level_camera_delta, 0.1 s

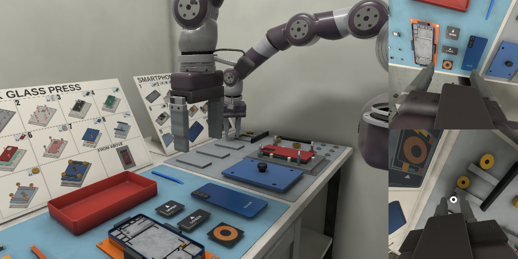R 135 291 1039, 0 99 15, 100 1 -2, 32. L 4 148 503, -1 100 1, 65 0 76, 88. Base. Camera 322, -1 25 97, 100 4 0

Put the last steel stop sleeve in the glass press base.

R500507500500500500500 L500500500500500500500 B500500500
